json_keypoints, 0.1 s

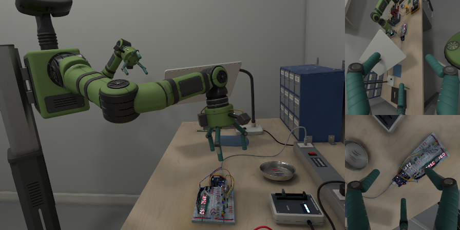R 391 -554 126, 2 -13 -99, -85 -52 5, 102. L 421 36 377, -11 -85 -52, -89 32 -34, 102. Camera -98 -1060 432, 51 82 -24, 83 -55 -10
{"right": {"points": [388.9, -538.0, 244.6, 443.4, -522.6, 122.5, 339.2, -585.5, 128.9]}, "left": {"points": [433.9, 138.3, 439.2, 367.1, 55.9, 356.3, 475.1, 17.0, 397.8]}}

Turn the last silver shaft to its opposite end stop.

{"right": {"points": [384.9, -515.2, 269.5, 443.1, -519.8, 148.2, 338.6, -581.1, 161.7]}, "left": {"points": [433.9, 138.5, 439.1, 367.1, 56.0, 356.3, 475.1, 17.2, 397.8]}}
